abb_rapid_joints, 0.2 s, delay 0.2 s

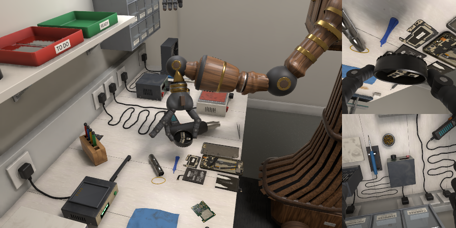R joints 89 -20 20 8 -111 -65, 703 30 1181, -7 12 -99, 3 99 12, 126, tips 0 -75 145, 23 74 147, 0 74 147, -23 74 147. L joints 28 17 72 -17 -108 14, 553 493 852, -20 49 -85, -89 -46 -5, 61, tips 0 42 145, 23 -103 129, 0 -37 148, -23 -103 129. Torso joints 787. Camera 370 1184 1402, 26 -80 -54, -96 -29 -3
T_ROB_R: MoveAbsJ [89.4,-20.5,19.8,8.0,-110.5,-65.1], vmax, fine, tool0;
T_ROB_R: g_MoveTo 126.1;
T_ROB_R: Set_thumb [0.0,-75.3,145.1];
T_ROB_R: Set_index [23.0,73.6,146.7];
T_ROB_R: Set_middle [0.0,73.6,146.7];
T_ROB_R: Set_ring [-23.0,73.6,146.7];
T_ROB_L: MoveAbsJ [28.3,17.0,71.8,-16.9,-108.2,14.5], vmax, fine, tool0;
T_ROB_L: g_MoveTo 61.1;
T_ROB_L: Set_thumb [0.0,42.1,145.0];
T_ROB_L: Set_index [23.0,-103.1,128.7];
T_ROB_L: Set_middle [0.0,-36.7,148.5];
T_ROB_L: Set_ring [-23.0,-103.1,128.7];
Set_torso [787.0];

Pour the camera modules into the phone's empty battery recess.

T_ROB_R: MoveAbsJ [89.5,-20.5,19.6,8.0,-110.4,-65.1], vmax, fine, tool0;
T_ROB_L: MoveAbsJ [19.2,27.3,83.9,10.9,-107.0,24.5], vmax, fine, tool0;
T_ROB_L: g_MoveTo 46.1;
T_ROB_L: Set_thumb [0.0,33.3,144.1];
T_ROB_L: Set_index [23.0,-104.9,126.9];
T_ROB_L: Set_middle [0.0,-22.4,146.8];
T_ROB_L: Set_ring [-23.0,-104.9,126.9];
